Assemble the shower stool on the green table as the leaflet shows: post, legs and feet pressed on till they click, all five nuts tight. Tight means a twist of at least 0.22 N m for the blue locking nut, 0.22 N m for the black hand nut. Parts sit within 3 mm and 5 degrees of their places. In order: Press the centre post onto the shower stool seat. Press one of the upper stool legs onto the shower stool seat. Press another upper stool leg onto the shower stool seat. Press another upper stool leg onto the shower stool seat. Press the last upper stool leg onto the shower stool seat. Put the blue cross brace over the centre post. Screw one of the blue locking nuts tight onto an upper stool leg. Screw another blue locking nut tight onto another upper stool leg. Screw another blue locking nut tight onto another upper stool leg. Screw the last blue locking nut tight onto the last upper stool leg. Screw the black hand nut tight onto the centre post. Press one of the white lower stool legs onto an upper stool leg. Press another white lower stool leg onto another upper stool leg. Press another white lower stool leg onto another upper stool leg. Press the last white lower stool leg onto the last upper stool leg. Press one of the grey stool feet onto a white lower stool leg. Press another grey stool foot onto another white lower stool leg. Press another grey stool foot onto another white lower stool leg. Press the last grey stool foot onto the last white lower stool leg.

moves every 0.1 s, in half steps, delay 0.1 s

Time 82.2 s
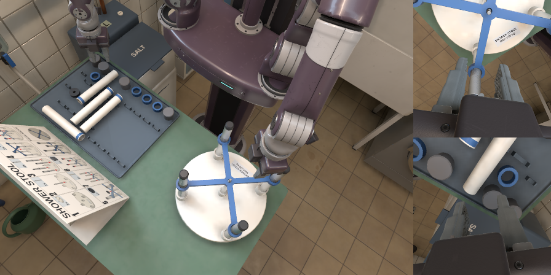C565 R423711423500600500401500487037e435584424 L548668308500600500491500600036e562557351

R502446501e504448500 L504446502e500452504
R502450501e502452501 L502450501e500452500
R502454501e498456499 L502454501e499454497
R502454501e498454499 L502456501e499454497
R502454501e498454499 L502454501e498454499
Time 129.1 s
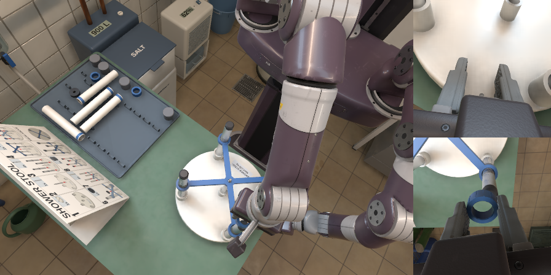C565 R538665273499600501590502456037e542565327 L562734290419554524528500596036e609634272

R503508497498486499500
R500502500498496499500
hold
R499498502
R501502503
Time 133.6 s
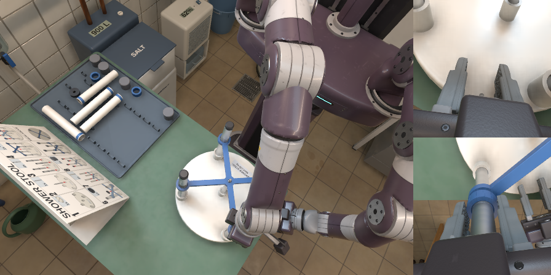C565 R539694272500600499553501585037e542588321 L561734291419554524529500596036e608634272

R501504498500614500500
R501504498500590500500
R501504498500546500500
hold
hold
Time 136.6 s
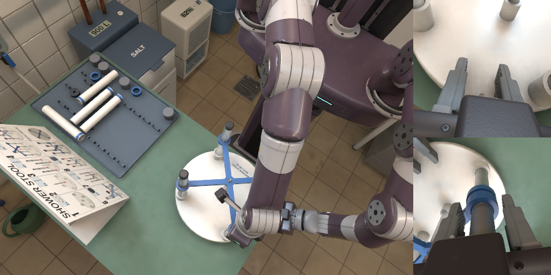C565 R539695271500600499454499411048e542589321 L562734291419554524528500596036e608634272

R499500502500388500500
R499500502500388500500
R499500502500388500500
R499500502500388500500
R499502502498386499500
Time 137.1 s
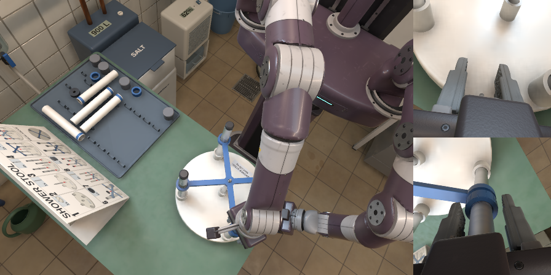C565 R539695271500600500543500410048e542589321 L562734291419554524528500596036e608634272

R499502502498394499500
R498502504500434500500
hold
hold
hold
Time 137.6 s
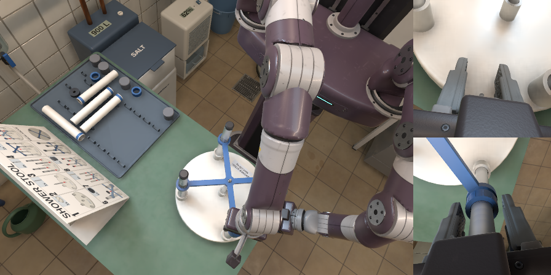C565 R539695271500600499596500471048e542589321 L562734291419554524528500596036e608634272

R499502502500500500482
hold
hold
hold
R501502503500526500500
R501502503500570500490
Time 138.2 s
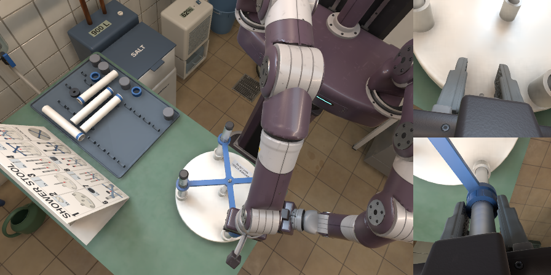C565 R539695271500600499596500471037e542589321 L562734291419554524529500596036e608634272

R501502503500602500500
R501502503500614500500
R501502503500616500500
R501502503500616500500
R502502501500614500500
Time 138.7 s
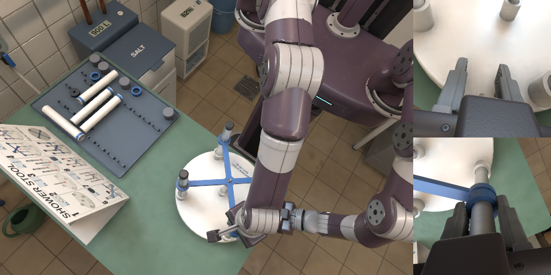C565 R539695271500600499542499409037e542589321 L561734291419554524529500596036e608634272

R502502501500614500500
R502502501500616500500
R502502501500618500500
R500502500500616500500
R501502498500616500500
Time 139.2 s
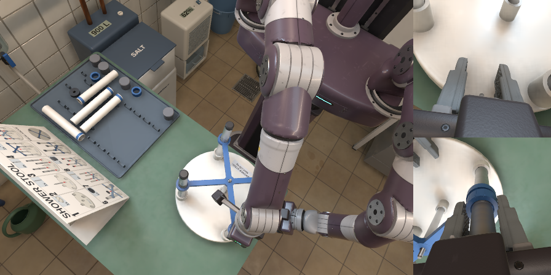C565 R539695272500600499444499417037e542589321 L561734291419554524529500596036e608634272

R501502498500616500500
R501502498500616500500
R501502498500614500500
R501502498500616500500
R499502497500616500500
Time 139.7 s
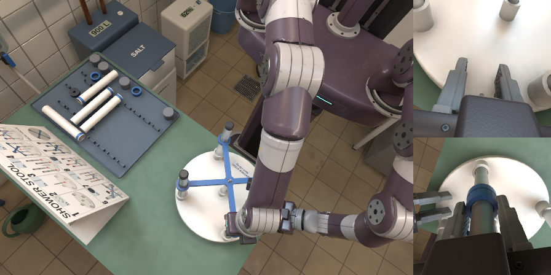C565 R539695272500600499400500505037e542589321 L562734291419554524529500596036e608634272

R499502497500616500500
R498502499500616500500
R498502499500616500500
R498502499500616500500
R498502499500616500500
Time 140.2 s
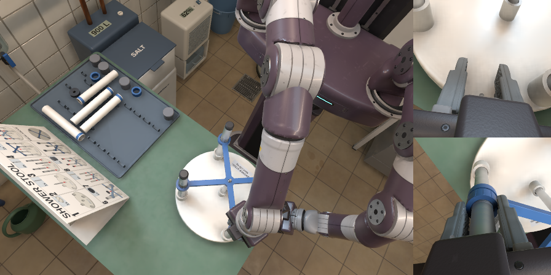C565 R539695272500600499454500589037e542589321 L562734291419554524528500596036e608634272

R498502499500616500500
R497502501500616500500
R497502501498616499500e498496495 Le497504501
R497502501500616500500
R497502501500616500500
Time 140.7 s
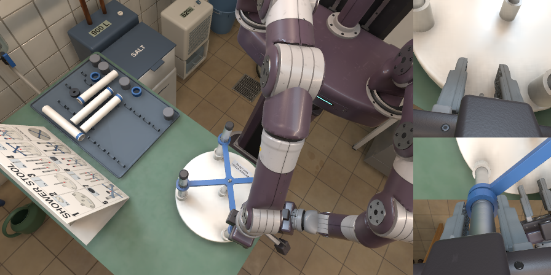C565 R539695271500600499553501585037e542589321 L562734290419554524528500596036e608634272

R499502502500616500500
R499502502500590500500
R499502502500546500500
R498502504500516500500
hold
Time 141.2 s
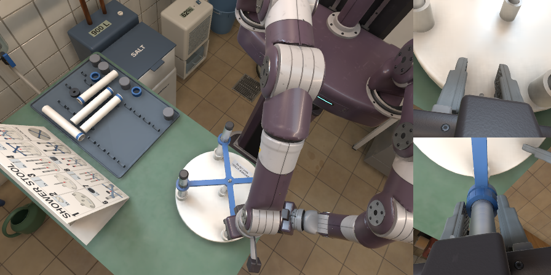C565 R539695271500600499598500521037e542589321 L562734291419554524529500596036e608634272

hold
R499502502500502500511
hold
hold
hold
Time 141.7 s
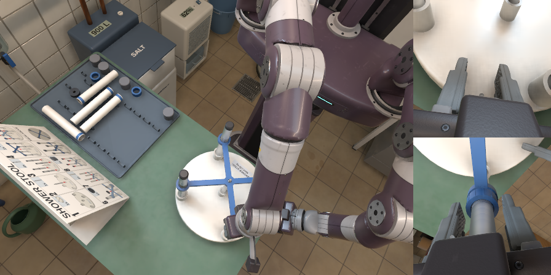C565 R539695271500600499598500519048e542589321 L562734291419554524528500596036e608634272

R499502502500478500500
R498502504500434500500
R498502504500400500500
R499502502500388500500
R499502502500388500500
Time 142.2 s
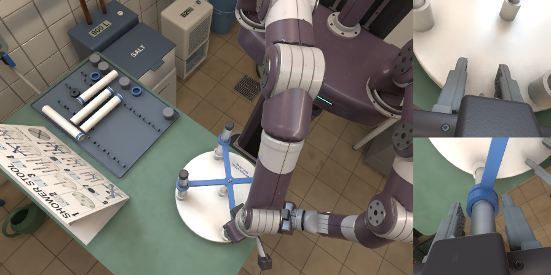C565 R539695271500600499587501549048e542589321 L562734291419554524528500596036e608634272

R499502502500388500500
R499502502500388500500
R499502502500388500500
R498502504500388500500
R498502504500386500500
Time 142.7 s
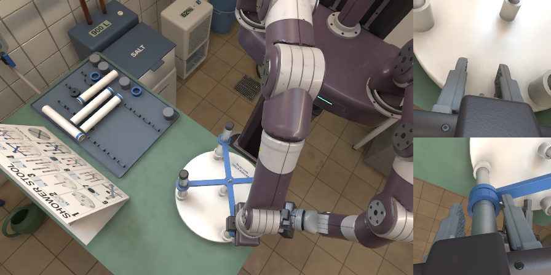C565 R539695271500600499503501600048e542589321 L562734291419554524528500596036e608634272

R499502502500388500500
R499502502500388500500
R499502502500388500500
R498502504500388500500
R499502502500388500500
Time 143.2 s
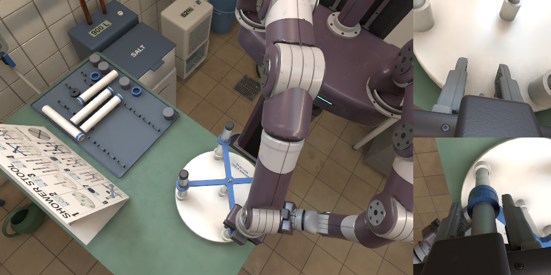C565 R539695271500600499410500545048e542589321 L562734291419554524528500596036e608634272

R499502502500388500500
R499502502500388500500
R499502502500388500500
R499502502500388500500
R499502502500388500500
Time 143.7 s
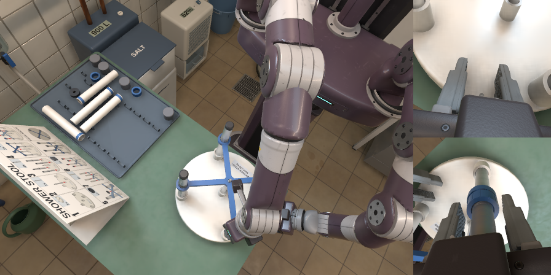C565 R539695271500600499416500446048e542589321 L562734291419554524528500596036e608634272

R498502504500388500500
R499502502500388500500
R499502502500386500500
R499502502500388500500
R499502502500388500500
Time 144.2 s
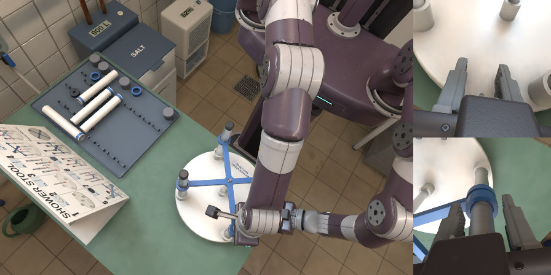C565 R539695271500600499503499400048e542589321 L562734291419554524529500596036e608634272

R499502502500388500500
R499502502500388500500
R499502502500388500500
R499502502498412499500
R498502504498456499500
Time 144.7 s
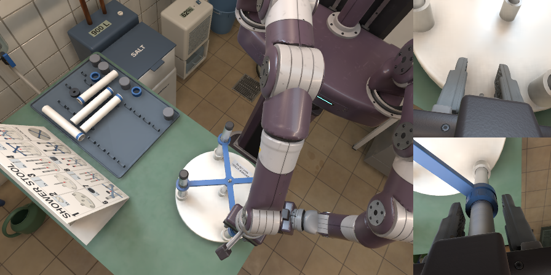C565 R539695271500600500587500451048e542589321 L562734291419554524528500596036e608634272

R498502504500488500500
hold
hold
R499502502500502500482
hold
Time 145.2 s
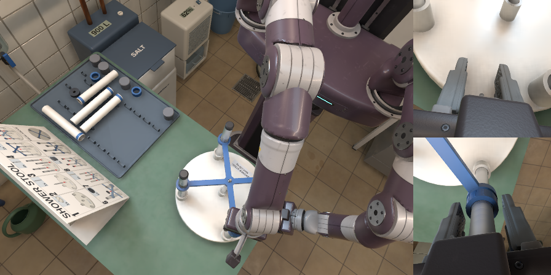C565 R539695271500600499595500470048e542589321 L562734291419554524528500596036e608634272

hold
hold
R499502502500526500500
R499502502500570500490
R499502502500602500500
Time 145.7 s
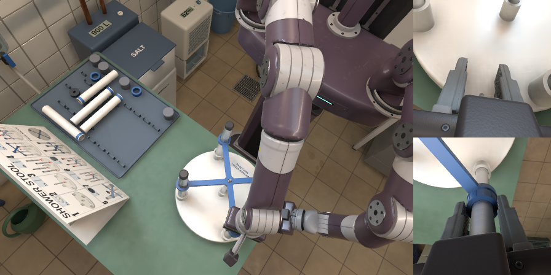C565 R539695271500600499591500457037e542589321 L562734291419554524528500596036e608634272

R499502502500614500500
R500502500500616500500
R500502500500616500500
R500502500500616500500
R500502500500616500500
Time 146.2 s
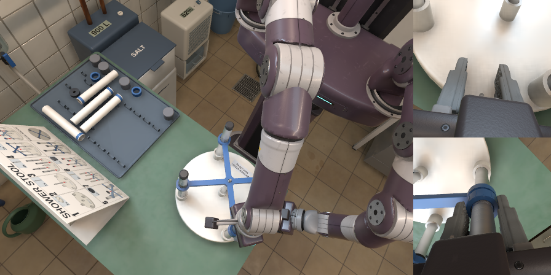C565 R539695271500600499522499402037e542589321 L562734291419554524529500596036e608634272

R500502500500616500500
R500502500500614500500
R500502500498614499500
R500502500498616499500
R500502500500616500500
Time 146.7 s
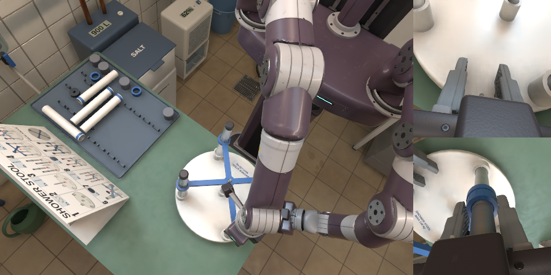C565 R539695272500600499428499431037e542589321 L562734291419554524529500596036e608634272

R500502500500616500500
R500502500500616500500
R500502500500614500500
R500502500498616499500
R500502500498616499500
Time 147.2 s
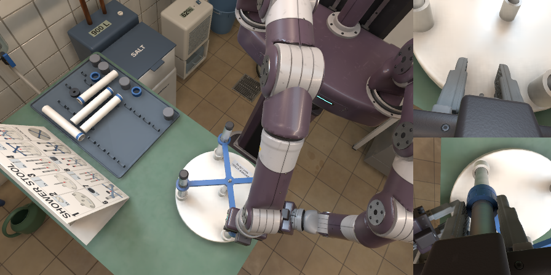C565 R539695272499600499407500537037e542589321 L562734291419554524529500596036e608634272

R498502499500616500500
R498502499500614500500e498498495 Le497504501
R498502499500614500500
R498502499498614499500
R498502499498616499500
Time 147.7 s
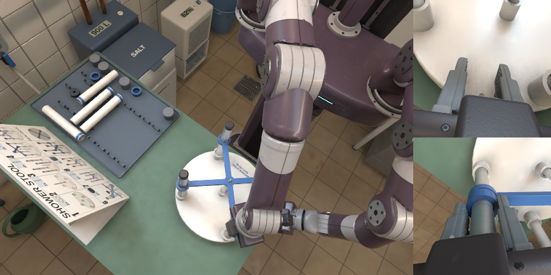C565 R539695271500600500484500599037e542589321 L562734291419554524529500596036e608634272

R500502500500616500500
R499502502500616500500
R499502502498616499500
R499502502498616499500
R499502502500614500500
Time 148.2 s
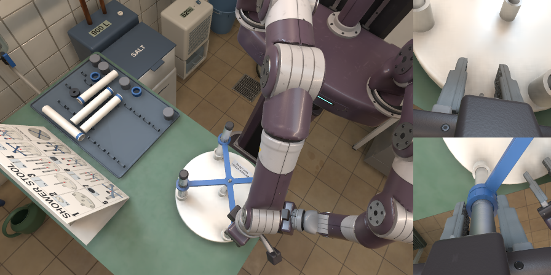C565 R539695271500600499577500564037e542588321 L562734291419554524529500596036e608634272

R499502502500592500500
R499502502500546500500
hold
R499502502500504500500
hold
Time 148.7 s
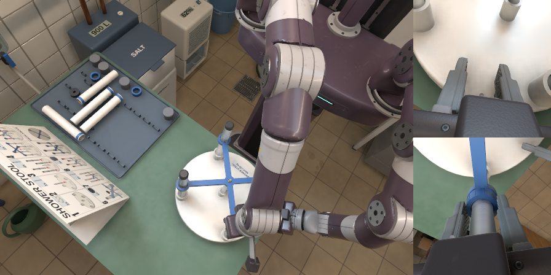C565 R539695271500600499598500519037e542589321 L562734291419554524529500596036e608634272

hold
R499502502500502500511
hold
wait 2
R499502502500480500500
R499502502500438500500
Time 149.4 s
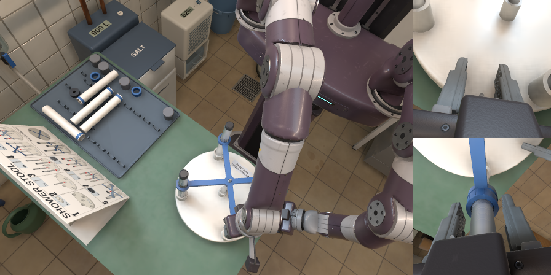C565 R539695271500600499598500518048e542589321 L562734291419554524529500596036e608634272

R499502502500408500500
R499502502500396500500
R499502502500394500500
R499502502500396500500
R499502502500396500500
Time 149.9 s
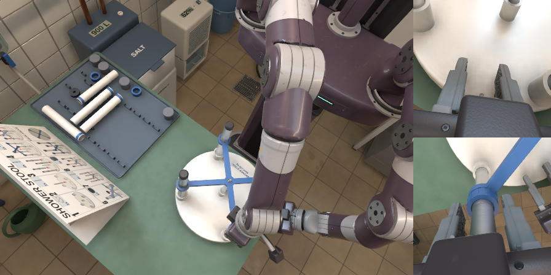C565 R539695271500600499558501582048e542589321 L562734291419554524529500596036e608634272

R499502502500396500500
R499502502500396500500
R499502502500396500500
R499502502500396500500
R498502504500396500500
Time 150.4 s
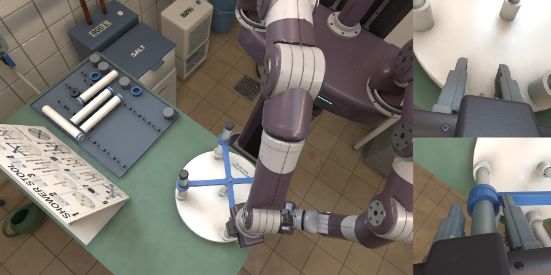C565 R539695271500600499466501594048e542589321 L562734291419554524528500596036e608634272

R497502501500396500500
R497502501500394500500
R499502502500418500500
R499502502500460500500
hold
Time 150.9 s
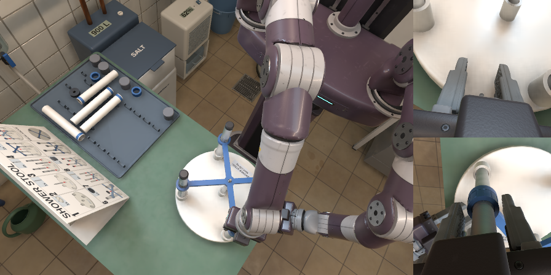C565 R539695271500600499405500532048e542589321 L562734291419554524528500596036e608634272

R499502502500500500500
hold
R499502502500500500483
hold
hold
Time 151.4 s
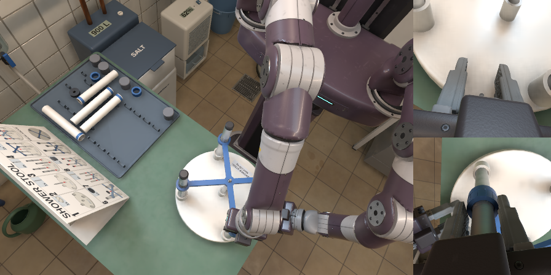C565 R539695271500600499404500527037e542589321 L562734291419554524529500596036e608634272

hold
R499502502500524500500
R499502502500566500490
R499502502500596500500
R499502502500606500500
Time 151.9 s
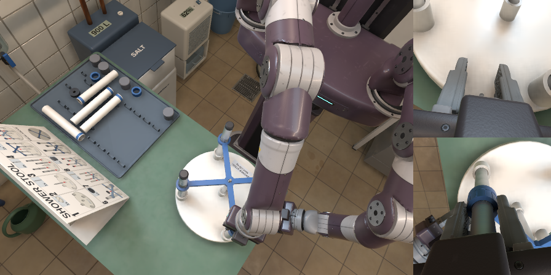C565 R539695271500600500416500554037e542589321 L562734291419554524529500596036e608634272

R501502503500606500500
R501502503500608500500
R501502503500608500500
R500502500500608500500
R500502500498606499500
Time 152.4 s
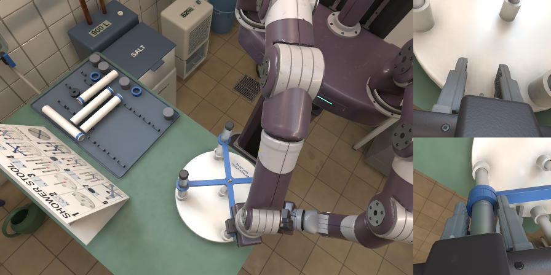C565 R539695271500600500486500599037e542589321 L561734291419554524529500596036e608634272

R500502500498608499500
R500502500498608499500
R500502500500608500500
R500502500500610500500
R499502502500612500500
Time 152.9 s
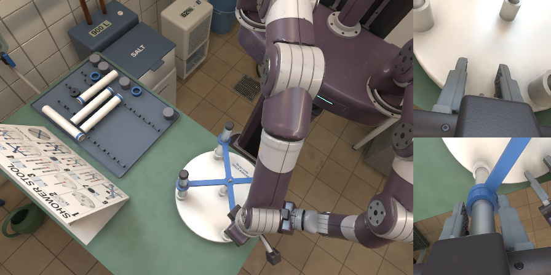C565 R539695271500600499578501562039e542589321 L562734291419554524528500596036e608634272

R498502504500588500500
R499502502500546500500
hold
hold
R499502502500504500512
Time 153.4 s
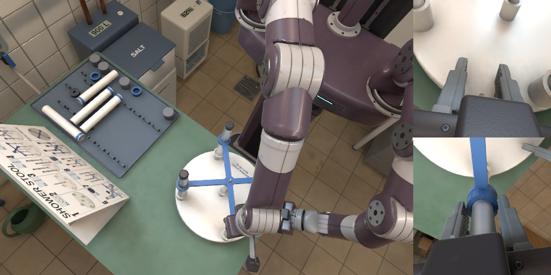C565 R539695271500600499598501519038e542589321 L562734291419554524529500596036e608634272

hold
hold
hold
R500496500
R500476500
R500448500
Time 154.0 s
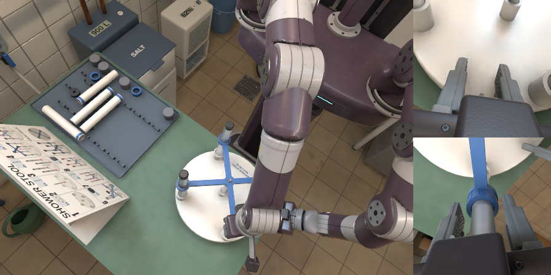C565 R539695272500600500598500518050e542589321 L562734291419554524529500596036e608634272

R499420502
R497404503
R486402507501496498500
R470412513501492498500
R441432524503484499500
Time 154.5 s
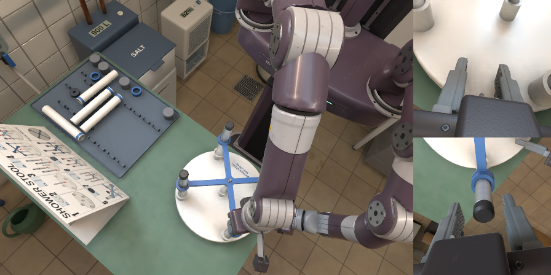C565 R538675272500600499598500519050e541573325 L562734291419554524529500596036e608634272

R416454537503478499500
R401470546503474499500
R398482549503474499500
R397492551504474500500
R400500554504476502500
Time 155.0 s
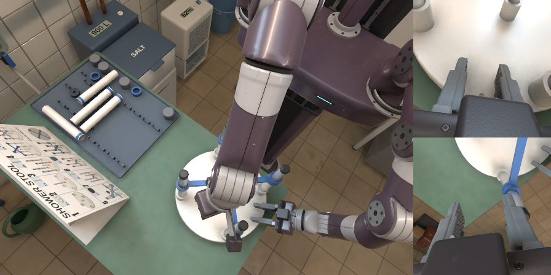C565 R520664280501600500594499535050e530562332 L561734291419554524529500596036e608634272

R403508556504476502500
R405516561504476500500
R411524568503476497500
R418528573502476496500
R425532576502476496500
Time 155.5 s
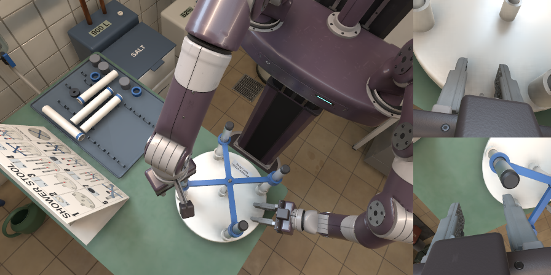C565 R492667296502600503582497557050e515562339 L562734291419554524528500596036e609634272

R431536581500476496500
R439540584500476496500
R444542587498476495500
R450542589498476495500
R453542591498476495500
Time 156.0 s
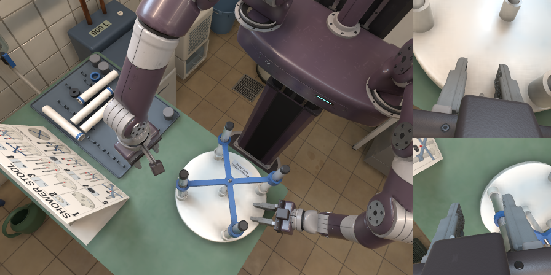C565 R474677317506600503567493574050e500566348 L561734291419554524528500596036e609634272

R457542593498476495500e445520539 Le496504500
R463540595498478495500
R467540595498478495500
R468542597498478495500
R472542599497476497500
